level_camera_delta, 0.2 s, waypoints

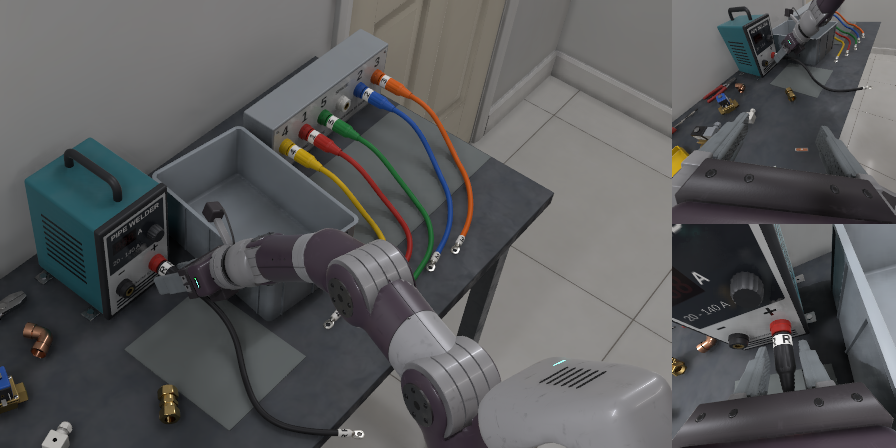R -136 1283 1054, -66 67 34, 60 21 77, 42. L -150 1161 603, 1 50 87, 93 31 -19, 94. Camera 1343, 7 73 68, 100 -9 0

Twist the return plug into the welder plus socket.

R510490490500500501512 L500500499500500500500
